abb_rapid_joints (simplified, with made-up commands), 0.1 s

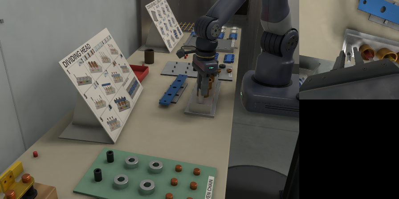R joints -47 27 103 0 49 17, 321 277 96, 1 0 -100, 50 -87 0, 27. Torso joints 548. Base. Camera 229 1251 551, 25 -85 -46, -96 -28 -1
MoveAbsJ [-46.8,27.4,103.0,-0.4,49.0,17.4], v10, fine, tool0;
g_MoveTo 27.1;
Set_torso [548.0];
Set_base [0.0,0.0,0.0];

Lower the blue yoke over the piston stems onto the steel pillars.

MoveAbsJ [-46.8,24.8,101.8,-0.4,52.8,17.1], v150, fine, tool0;
